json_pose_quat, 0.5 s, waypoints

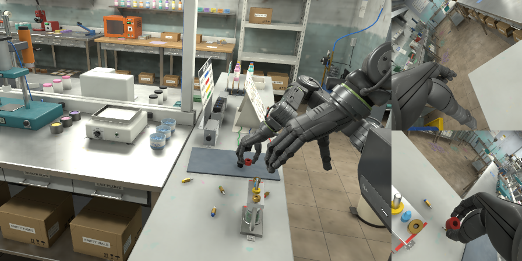R 480 -185 184, 0 0 -100, 100 0 0, 22, tips 12 22 105, 20 56 105, 5 57 105, -9 34 52, -18 34 47. L 486 299 455, 0 0 -100, -100 0 0, 81, tips 13 10 103, 18 -89 104, 3 -90 105, -11 -90 102, -24 -88 86. Base. Camera 665 771 719, 0 -91 -41, -100 -3 5
{"right": {"position": [0.480, -0.185, 0.184], "rotation": [0.003, 0.706, 0.708, 0.000], "gripper": 0.022, "thumb": [0.012, 0.022, 0.105], "index": [0.020, 0.056, 0.105], "middle": [0.005, 0.057, 0.105], "ring": [-0.009, 0.034, 0.052], "little": [-0.018, 0.034, 0.047]}, "left": {"position": [0.486, 0.299, 0.455], "rotation": [0.000, 0.707, -0.707, -0.001], "gripper": 0.081, "thumb": [0.013, 0.010, 0.103], "index": [0.018, -0.089, 0.104], "middle": [0.003, -0.090, 0.105], "ring": [-0.011, -0.090, 0.102], "little": [-0.024, -0.088, 0.086]}, "base": [0.000, 0.000, 0.000]}

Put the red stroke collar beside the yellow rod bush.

{"right": {"position": [0.461, -0.084, 0.211], "rotation": [0.001, 0.706, 0.708, 0.000], "gripper": 0.007, "thumb": [0.012, 0.025, 0.104], "index": [0.020, 0.053, 0.106], "middle": [0.005, 0.054, 0.106], "little": [-0.018, 0.033, 0.048]}, "left": {"position": [0.486, 0.301, 0.455], "rotation": [0.000, 0.707, -0.707, 0.000]}, "base": [0.000, -0.001, 0.001]}
